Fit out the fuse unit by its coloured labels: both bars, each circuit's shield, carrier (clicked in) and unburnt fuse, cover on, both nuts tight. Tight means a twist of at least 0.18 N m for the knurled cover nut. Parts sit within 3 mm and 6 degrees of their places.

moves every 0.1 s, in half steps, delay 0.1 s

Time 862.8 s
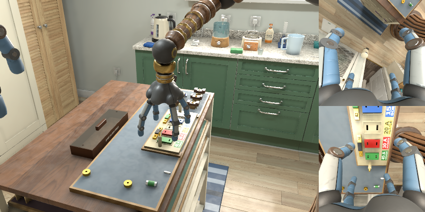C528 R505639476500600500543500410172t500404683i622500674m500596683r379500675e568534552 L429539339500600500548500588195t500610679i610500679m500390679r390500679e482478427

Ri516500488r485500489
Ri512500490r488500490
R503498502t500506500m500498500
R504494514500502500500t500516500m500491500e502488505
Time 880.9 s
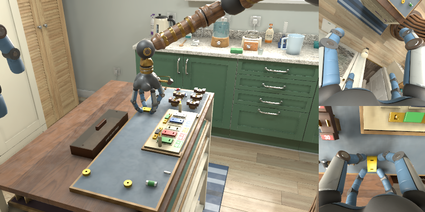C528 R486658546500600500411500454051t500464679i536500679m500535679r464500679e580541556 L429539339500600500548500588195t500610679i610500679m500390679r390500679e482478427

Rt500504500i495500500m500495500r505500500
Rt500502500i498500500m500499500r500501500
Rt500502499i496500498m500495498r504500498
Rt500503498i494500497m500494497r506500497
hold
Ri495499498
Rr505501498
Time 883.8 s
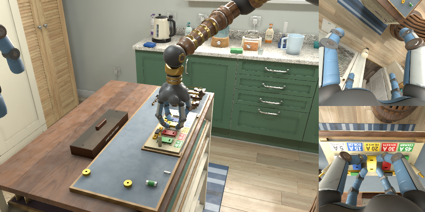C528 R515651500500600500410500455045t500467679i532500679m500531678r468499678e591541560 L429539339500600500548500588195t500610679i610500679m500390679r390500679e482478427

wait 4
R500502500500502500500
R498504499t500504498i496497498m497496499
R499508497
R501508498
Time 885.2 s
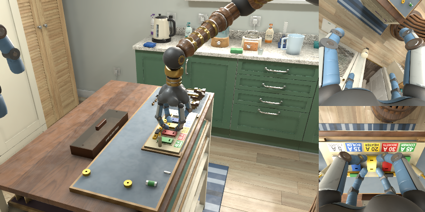C528 R514653500500600500410500456045t500467678i532500678m500532679r467499678e591543559 L429539339500600500548500588195t500610679i610500679m500390679r390500679e482478427

Rt500498500i502499500m500502500r498500500
Rt500498499i502499500m500503500r498501500
hold
Ri502500500m500503500
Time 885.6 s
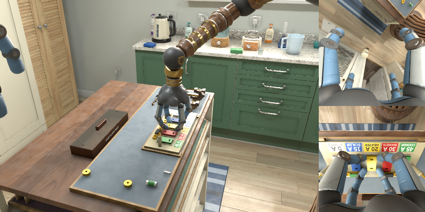C528 R514653500500600500410500456049t500465678i534500679m500534679r465499678e591543559 L429539339500600500548500588195t500610679i610500679m500390679r390500679e482478427

Ri502500500m500503500r499500500
Rt500499501
Rr499500500
Ri501500500
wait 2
R501484498r499500500
R503464502
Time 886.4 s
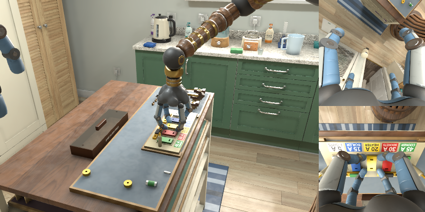C528 R514653500500600500410500456054t500464679i536500679m500537679r464500678e591543559 L429539339500600500548500588195t500610679i610500679m500390679r390500679e482478427

R511440518
R520426537e526446526
R538436567e553440532
R552456594e581446532
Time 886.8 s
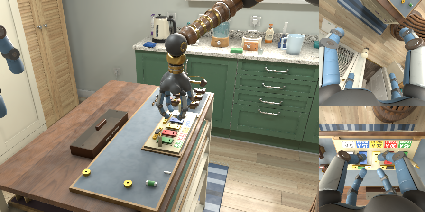C528 R517640506500600500410500456054t500464679i536500679m500537679r463500678e595535563 L429539339500600500548500588195t500610679i610500679m500390679r390500679e482478427

R560478610500502500500e591456526
R560494612e584462518
R558500613
R556502608
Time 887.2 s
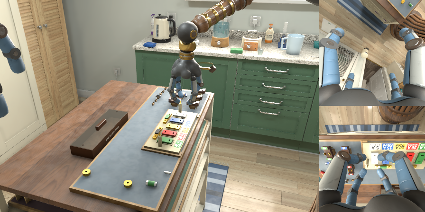C528 R530636530500600500410499457054t500464679i536500679m500537679r463500678e615524569 L429539339500600500548500588195t500610679i610500679m500390679r390500679e482478427

R550514590
R537524569
R524530543e510504499
R513532521e497512498
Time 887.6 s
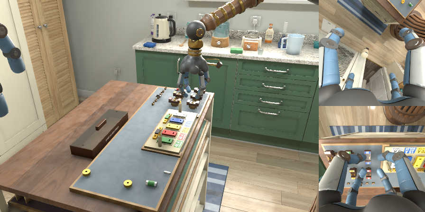C528 R540641549500600499410499457054t500464679i536500679m500537679r463500678e630522569 L429539339500600500548500588195t500610679i610500679m500390679r390500679e482478427

R505526507
R502518501
R504508498
R502504497
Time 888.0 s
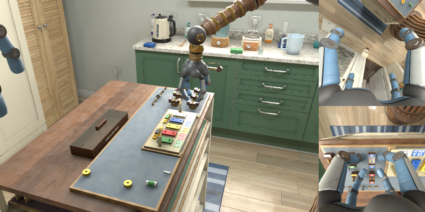C528 R540646551500600500410500457054t500464679i536500679m500537679r463500678e630524569 L429539339500600500548500588195t500610679i610500679m500390679r390500679e482478427

hold
hold
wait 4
R500498496
hold
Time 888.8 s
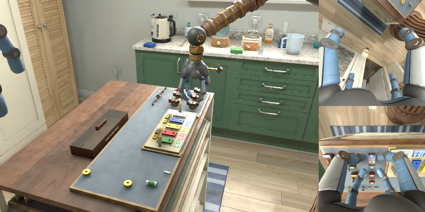C528 R540646551500600500410500457054t500464679i536500679m500537679r463500678e630524569 L429539339500600500548500588195t500610679i610500679m500390679r390500679e482478427

hold
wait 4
R500502500
R498508499500498500500
R499516497
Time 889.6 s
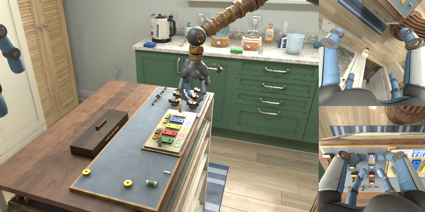C528 R540646551500600500410500457054t500464679i536500679m500537679r463500678e630525569 L429539339500600500548500588195t500610679i610500679m500390679r390500679e482478427

R499520497
R501520498
R501514498
R502506497
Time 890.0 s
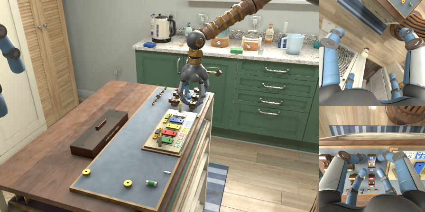C528 R540651551500600500410500456054t500464679i536500679m500537679r463500678e629528568 L429539339500600500548500588195t500610679i610500679m500390679r390500679e482478427

hold
hold
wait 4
Rt500505500i495500500m500495500r504500500
hold
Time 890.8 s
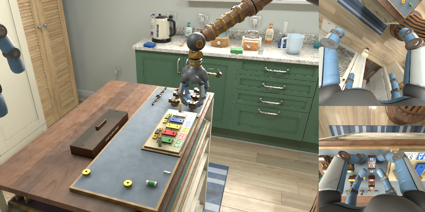C528 R540652551500600500410500456054t500464679i536500679m500537679r463500678e629528568 L429539339500600500548500588195t500610679i610500679m500390679r390500679e482478427

Rt500505500m500495500
Rt500505500i495500500m500495500r504500500
Rt500505500i495500500m500495500r504500500
Rt500500499i500501500m500495500r504500500
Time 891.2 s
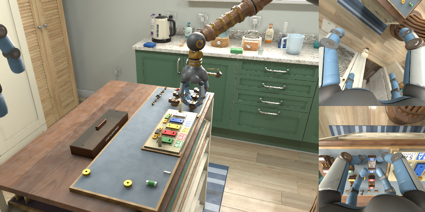C528 R540652551500600500410500456043t500469679i532500679m500532679r467500678e629528568 L429539339500600500548500588195t500610679i610500679m500390679r390500679e482478427

Rt500499499m500499499r504500500
R499500497t500504498i496499498m500496498r502500499
Rt500508498i490499496m499491496r507501497
Rt500511496i485499494m499487494r511501494
Rt500510496i485499494m499486494r512501494
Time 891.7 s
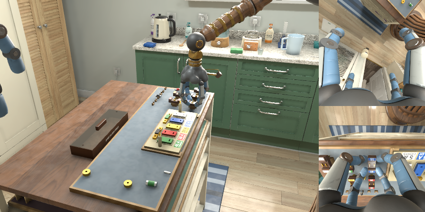C528 R540652551500600500410500456038t500471678i530501679m501529679r470499678e629529568 L429539339500600500548500588195t500610679i610500679m500390679r390500679e482478427

hold
hold
R501486498
R501470498r511503495
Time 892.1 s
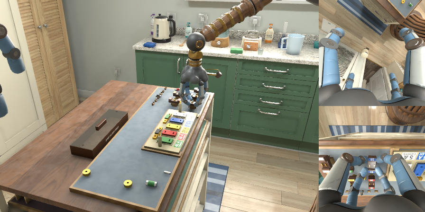C528 R540652551500600500410500456035t500473678i528502678m501527678r472498677e629529568 L429539339500600500548500588195t500610679i610500679m500390679r390500679e482478427

R502446497
R499428490e497454510
R483420465
R465424432
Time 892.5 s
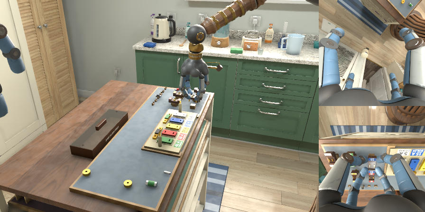C528 R540642551500600500410500456035t500473678i528502678m501527678r472499677e631522569 L429539339500600500548500588195t500610679i610500679m500390679r390500679e482478427

R452452406501498498500t500509496i487497494m498488494r510503496
R443480394e411514498
R441502389500498500500e402528490
R446514396e408538484
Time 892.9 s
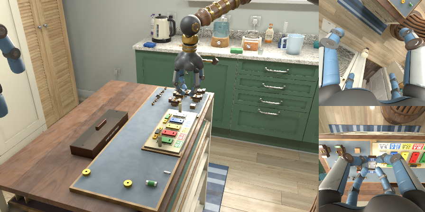C528 R530631533500600501410500456035t500473678i528502678m501527678r472499678e618520570 L429539339500600500548500588195t500610679i610500679m500390679r390500679e482478427

R460528416498498499500e423542482
R472538440
R484538463
R493536480i487496494r510504496
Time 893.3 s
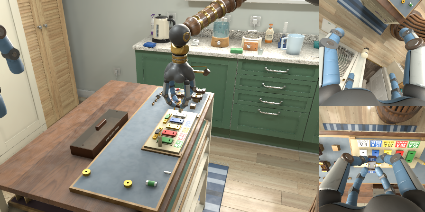C528 R520638514501600500411501454035t500473678i528502678m501527678r472499678e600530566 L429539339500600500548500588195t500610679i610500679m500390679r390500679e482478427

R499526493
R502518497
R501508498
R499504497
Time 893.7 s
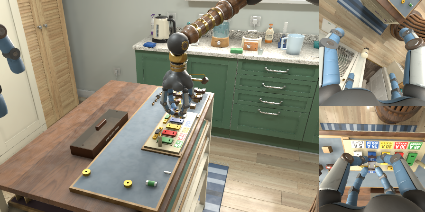C528 R519643513501600500411501454035t500473678i528502678m501527678r471499678e600533565 L429539339500600500548500588195t500610679i610500679m500390679r390500679e482477427

hold
Rt500510496i487495494m497488495r510504496
hold
hold
hold
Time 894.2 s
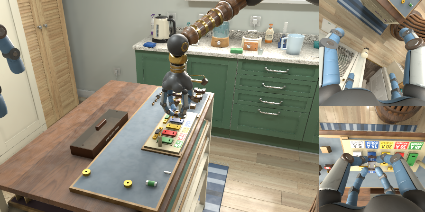C528 R519644513500600500411500454035t500473679i529501678m501528678r471499678e600533565 L429539339500600500548500588195t500610679i610500679m500390679r390500679e482478427

hold
R503500499502498501500
R503504499502496501500
R503506499
R503508499
R503508499
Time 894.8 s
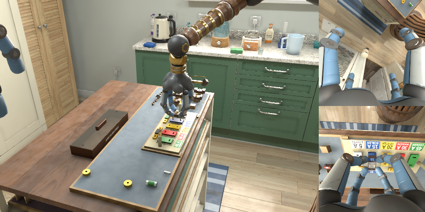C528 R519645513500600500412500453035t500473679i529501678m501528678r471499678e600533565 L429539339500600500548500588195t500610679i610500679m500390679r390500679e482478427

R502506497t500510495m496487494r510505495
hold
R501500498
hold
